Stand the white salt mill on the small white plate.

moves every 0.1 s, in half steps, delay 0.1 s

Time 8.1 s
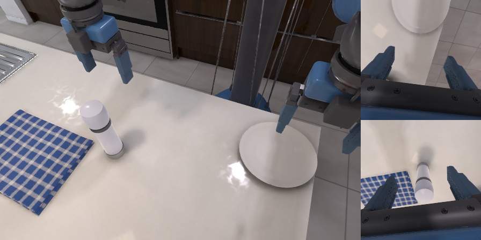C553 R452590346500600500590500456094e486555415 L549590299500600500590500456094e583555368

hold
R500502500497500501500 L504500500
R501506503492500503500 L511500496500498500500
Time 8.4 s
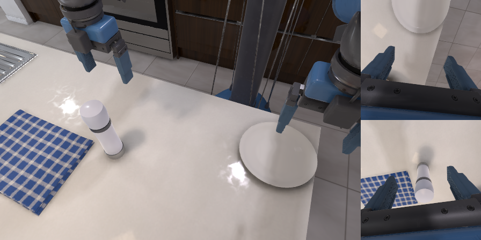C553 R452590346500600500590500456094e486555415 L549590299500600500590500456094e583555368

R500514504484500506500 L526498490500494500500
R500522504476500511500 L542498483500490500500
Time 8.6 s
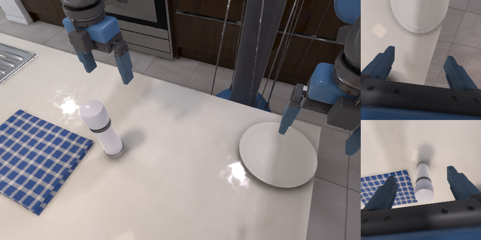C553 R452591347498600496590500456094e486557417 L551590299500600500591500458094e583555368

R499528506469500515500 L553498479500490500500
R500528504467500516500 L557498479500490500500
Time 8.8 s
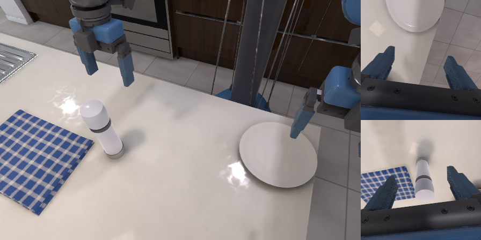C553 R452594347493599485590500456094e488563421 L556590296500600500592500461094e585555367

R498526504467502516500 L558500482500488500500
R499526502465502515500 L555500483500488500500
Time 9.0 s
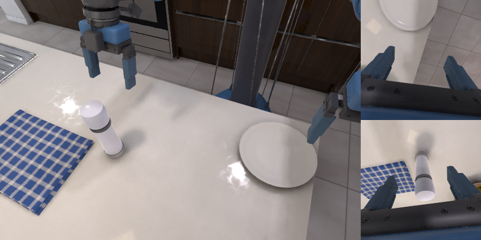C553 R452597347487595473590500456094e491571428 L563590294500600500594500465094e588555366

R499528502465500515500 L555500483500488500500
R499528502466500518500 L557498483500490500500
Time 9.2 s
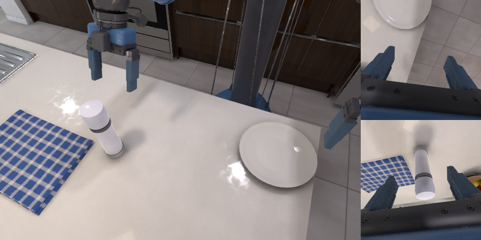C553 R452600348481590461590500456094e495577435 L569590292500600500595500469094e591555365

R499526502466500518500 L551498487500490500500
R502524501467500516500 L543498490498492499500
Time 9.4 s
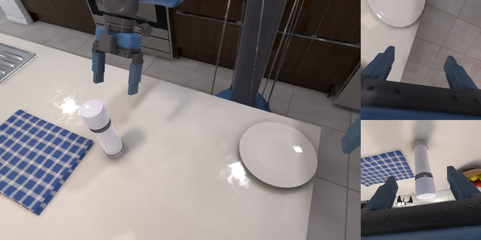C553 R452603348475583450590500456094e499582442 L575590290500600500596500473094e595555363

R499522502465500515500 L531500494498494499500
R500524500465500515500 L517500496
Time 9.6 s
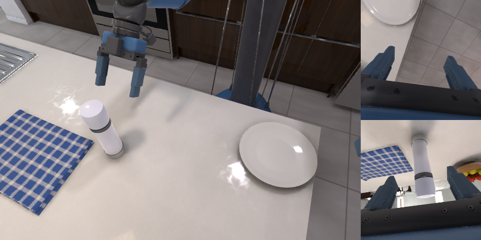C553 R452606348470574440590500456094e502586450 L579590289500600500597500476094e597555363

R500524500467500516500
R500524500467500516500
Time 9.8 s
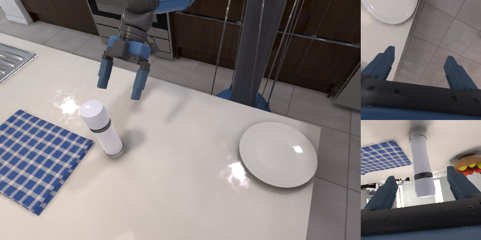C553 R452608348466564431590500456094e506589457 L581590288500600500597500477094e598555363

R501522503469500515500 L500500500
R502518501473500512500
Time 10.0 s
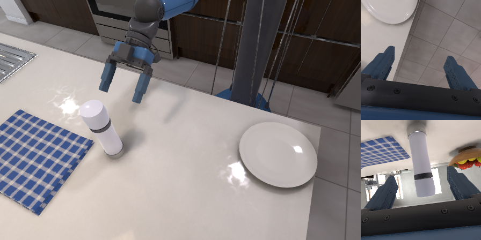C553 R452611348462553424590500456094e508591462 L580590288500600500597500477094e598555363

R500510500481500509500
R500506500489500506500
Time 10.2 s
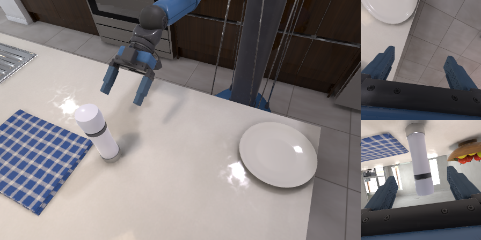C553 R452613348460544419590500456094e510592466 L581590288500600500597500477094e598555363

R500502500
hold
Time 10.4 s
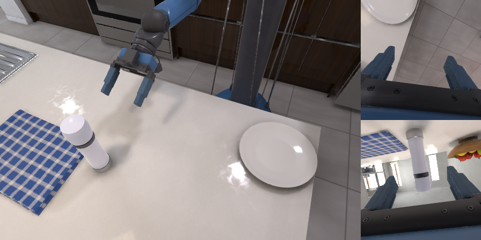C553 R452614348459541418590500456094e511592468 L581590288500600500597500477094e598555363

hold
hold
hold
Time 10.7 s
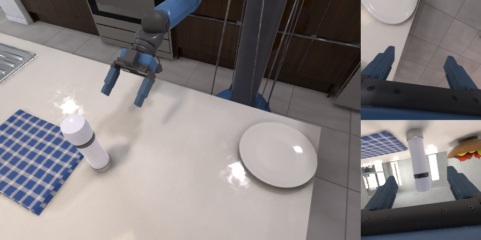C553 R452614348459541418590500456094e511592468 L581590288500600500597500477094e598555363

R492502488
R481506472
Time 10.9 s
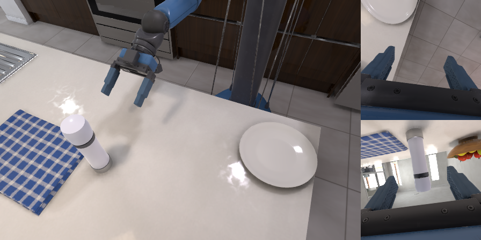C553 R452614348459541418590500456094e511592468 L581590288500600500597500477094e598555363

R468510449
R458514432500502500500
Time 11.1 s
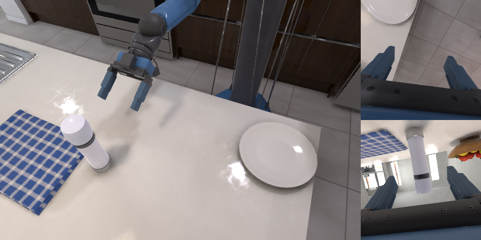C553 R449615344459541418590500456094e509592465 L581590289500600500597500477094e598555363

R454514426
R458514425
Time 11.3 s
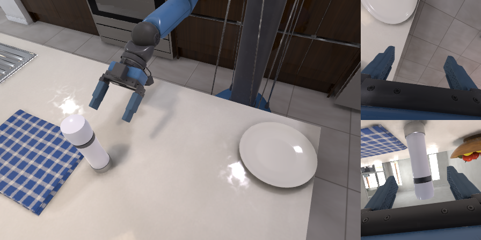C553 R444616335459540418589500455094e505589457 L581590288500600500597500477094e598555363

R460512426
R463510430
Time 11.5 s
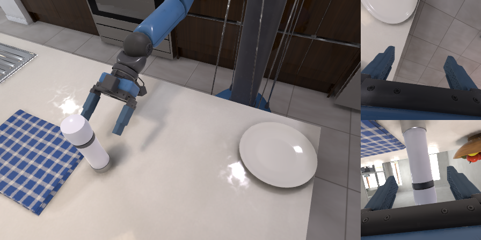C553 R440618327459540418589500455094e501585448 L581590288500600500597500477094e598555363

R471506442
R478504456501500498460
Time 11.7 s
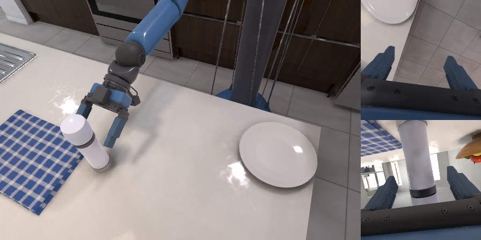C553 R435619319459540418589500455094e496580439 L581590288500600500597500477094e598555363

R487502475501500498460
R494500489500500500460
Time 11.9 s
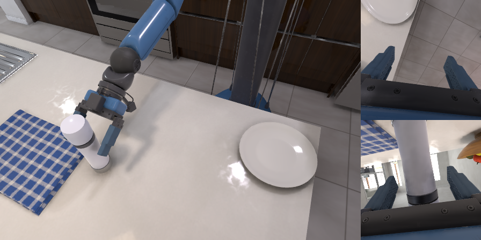C553 R433619315459541418589500455094e493575433 L581590288500600500597500477094e598555363

hold
R500498500500500500460
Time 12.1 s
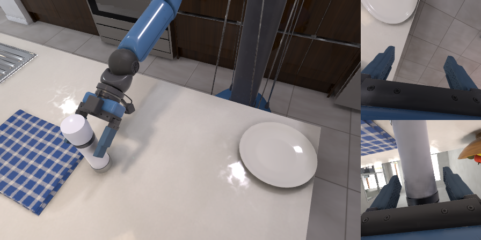C553 R433620314459541418589500455073e492573431 L581590288500600500597500477094e598555363

R499498502500500500460
R499500502500500500490
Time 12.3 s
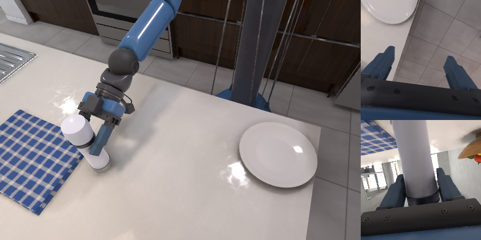C553 R433620314459541418589500455057e492573431 L581590288500600500597500477094e598555363

R500500500500500500490
R500496500502500501490
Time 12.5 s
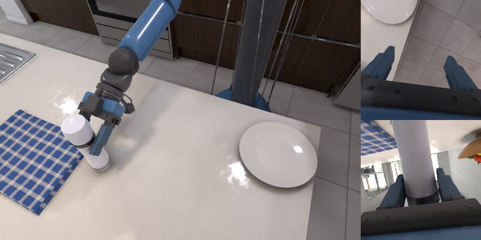C553 R433620314459541418589499455057e492573431 L581590288500600500597500477094e598555363

R500488500
R500474500
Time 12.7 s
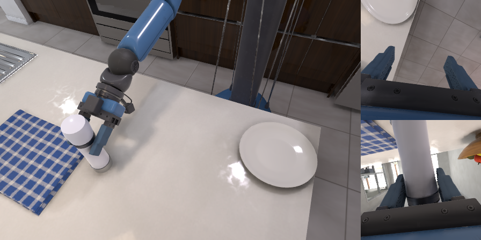C553 R433619314459541419589500455057e492573431 L581590288500600500597500477094e598555363

R502458501
R501454503
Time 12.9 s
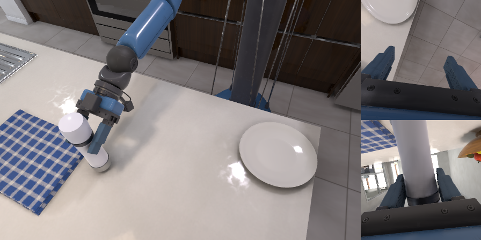C553 R433616314459541419589500455057e492574431 L580590288500600500597500477094e598555363

R501462503
R501474503
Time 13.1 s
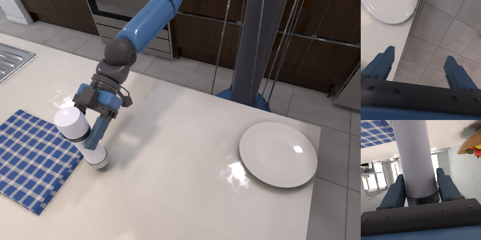C553 R433612314459541419589500455057e493575432 L581590288500600500597500477094e598555363

hold
R500496500
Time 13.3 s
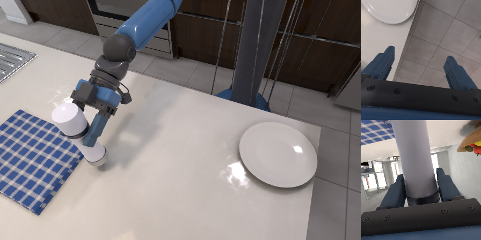C553 R433610315459541419589500455057e493575433 L581590288500600500597500477094e598555363

hold
R500496500
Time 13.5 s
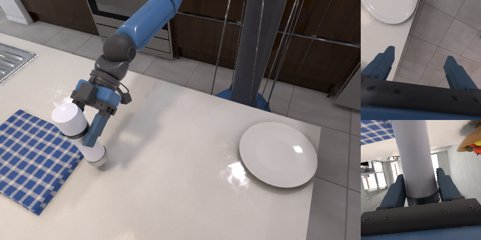C553 R433610314459541419589500455057e493575433 L581590288500600500597500477094e598555363

hold
hold
R502494501
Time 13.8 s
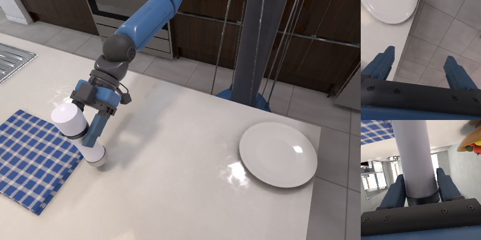C553 R433610314459541419589500455057e493575433 L581590288500600500597500477094e598555363

hold
hold
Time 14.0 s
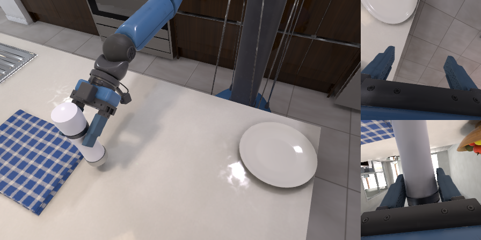C553 R433609314459541419589500455057e493575433 L581590288500600500597500477094e598555363

hold
R514496502498498499500
R533492504498496499500
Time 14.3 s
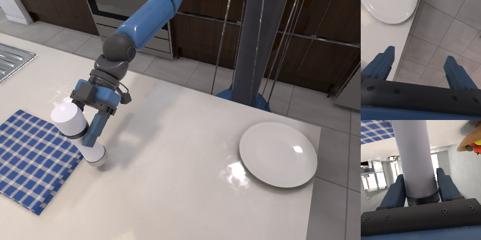C553 R433609314459541419589500455057e493575433 L581590288500600500597500477094e598555363

R566488504499492502500
R594486504499486502500
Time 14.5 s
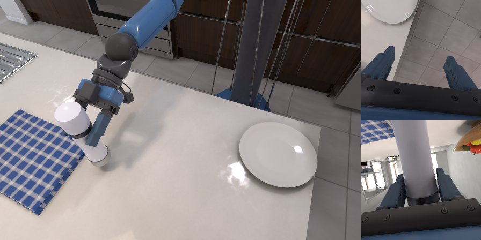C553 R436609314460541418590499456057e495576434 L580590288500600500597500477094e598555363

R609486504500484500500
R614488503500484500500
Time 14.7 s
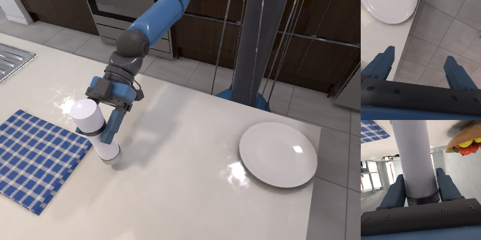C553 R446608315464541416592500461057e499580437 L580590288500600500597500477094e598555363

R614490503500484500500
R612492503498482499500
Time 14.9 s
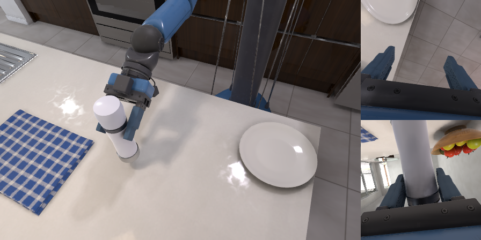C553 R459606315469541414594500466057e503582441 L581590288500600500597500477094e598555363

R612494503498480499500
R612494503500480500500
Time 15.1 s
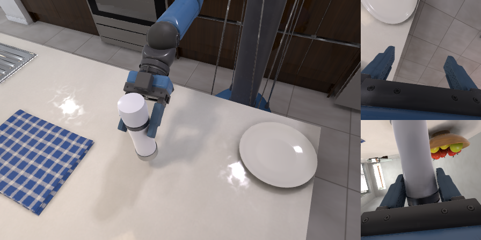C553 R471606315475541412596500473057e507584444 L581590288500600500597500477094e598555363

R614496503500482500500
R614498503500482500500
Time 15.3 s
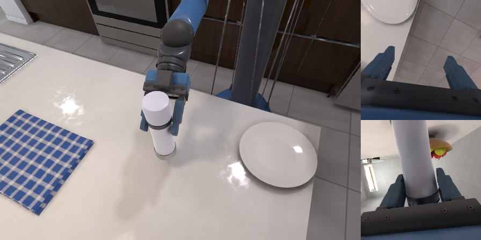C553 R483605315482541411598500480057e510586446 L581590288500600500597500477094e598555363

R613500505500480500500
R614500503498480499500
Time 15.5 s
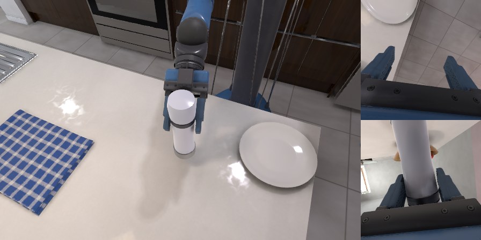C553 R496605315488541410599500486057e514587448 L581590288500600500597500477094e598555363

R613504505498480499500
R613504505500480500500
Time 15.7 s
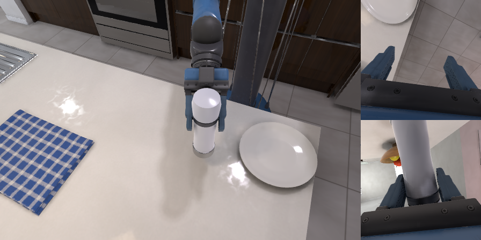C553 R509606315494541409600500494057e516587449 L581590288500600500597500477094e598555363

R613506505500480500500
R611510505500480500500
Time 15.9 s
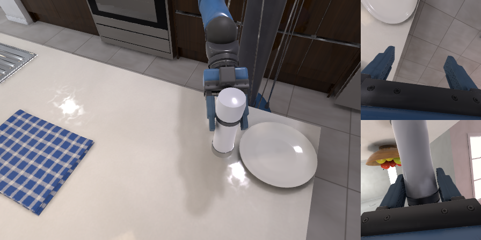C553 R521606316501541409600500501057e519588449 L581590288500600500597500477094e598555363

R609516506500480500500
R602522505500482500500
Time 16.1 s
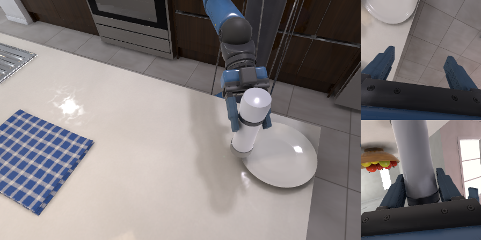C553 R534608316508541409600500509057e521587449 L581590288500600500597500477094e598555363

R587528505498484499500
R569530506500488500500
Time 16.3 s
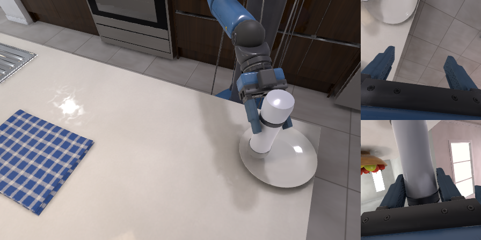C553 R545610316514541410599500516057e524587448 L581590288500600500597500477094e598555363

R544530504500492500500
R525526502
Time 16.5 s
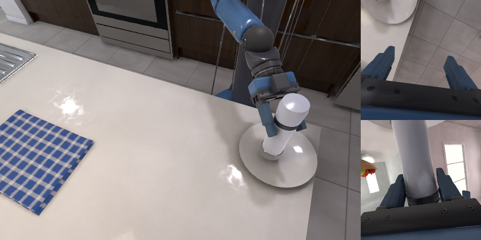C553 R553614317519540410598500520057e525586447 L581590288500600500597500477094e598555363

R510518502500498500500
R501508503
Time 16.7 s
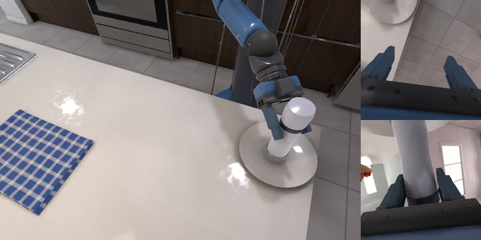C553 R556617317520540411598500522057e526586447 L581590288500600500597500477094e598555363

hold
hold
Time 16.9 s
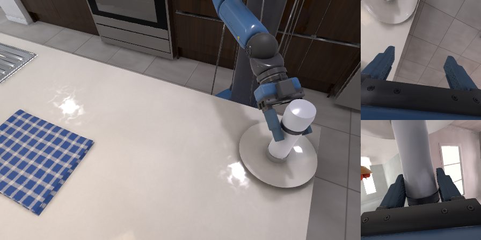C553 R557618317521540411597500522057e526586446 L581590288500600500597500477094e598555363

R499502502
hold
R500498500500500500500
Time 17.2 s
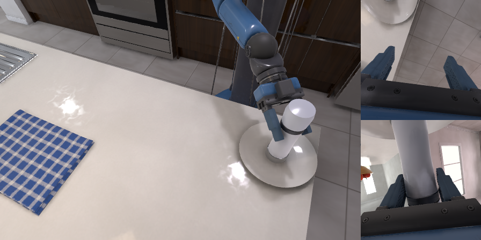C553 R557618317521540411597500522057e526586447 L581590288500600500597500477094e598555363

hold
hold
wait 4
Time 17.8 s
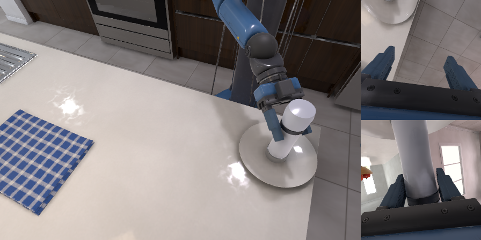C553 R556618317521540411597499522057e526586447 L581590288500600500597500477094e598555363

hold
R499498502500500500537
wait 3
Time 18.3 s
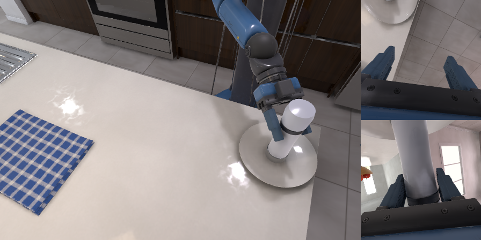C553 R556618317521540411597499522061e526586447 L581590288500600500597500477094e598555363

hold
R500502500
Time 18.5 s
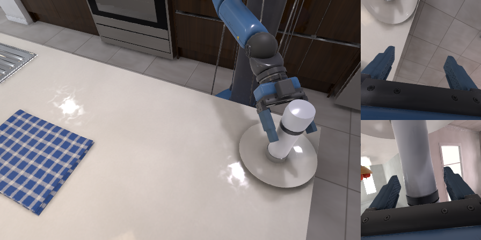C553 R556618317521540411597499522089e526586447 L581590288500600500597500477094e598555363

hold
R499500506
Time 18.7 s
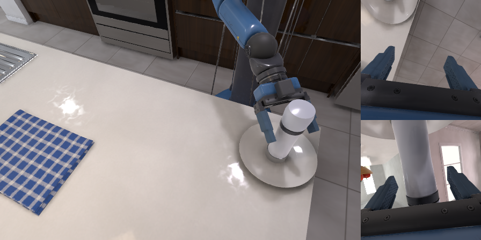C553 R556618317521540411597499522094e526586447 L581590288500600500597500477094e598555363

R497498518
R490492539
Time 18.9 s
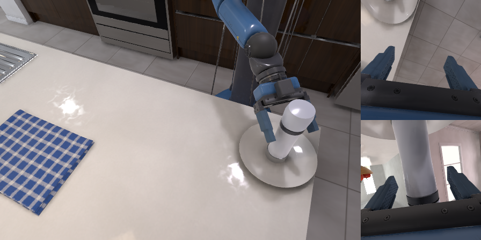C553 R556618318521540411597499522094e526586447 L581590288500600500597500477094e598555363

R485480561
R483474575
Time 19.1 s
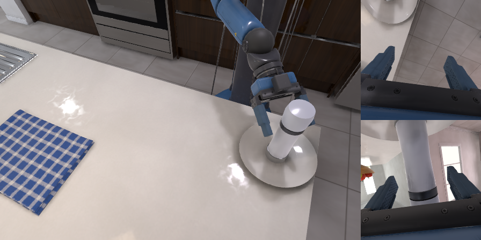C553 R555617323521540411597499522094e525588451 L581590288500600500597500477094e598555363

R481470579
R482468573
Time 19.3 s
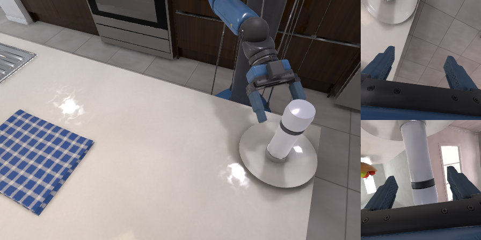C553 R553614331521540411597499522094e523591459 L581590288500600500597500477094e598555363

R486468564
R488474547
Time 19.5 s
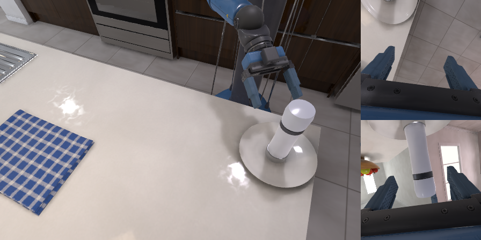C553 R551610339521540411597499522094e521592468 L581590289500600500597500477094e598555363

R493484527
R498492510
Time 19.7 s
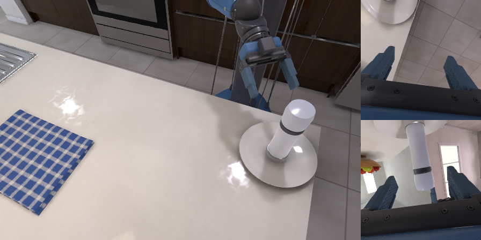C553 R550608344521540411597499522094e520593473 L581590289500600500597500477094e598555363

R501498503
hold
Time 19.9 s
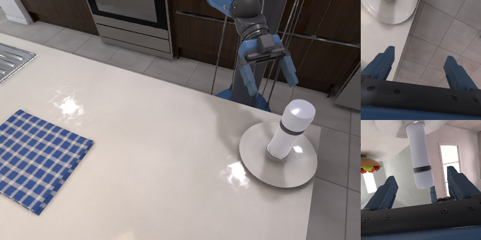C553 R550607345521540411597499522094e520593474 L581590288500600500597500477094e598555363

hold
hold
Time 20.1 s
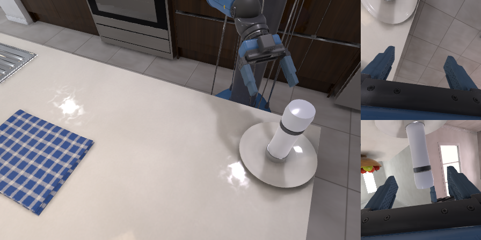C553 R550607345521540411597499522094e520593474 L581590288500600500597500477094e598555363

hold
hold
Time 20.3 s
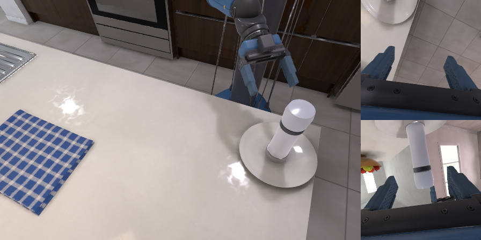C553 R550607345521540411597499522094e520593474 L581590288500600500597500477094e598555363

R500500500
hold
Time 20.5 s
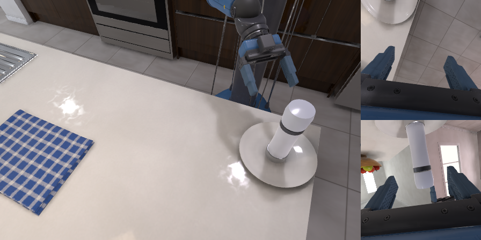C553 R550607345521540411597499522094e520593474 L581590288500600500597500477094e598555363

hold
hold
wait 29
done
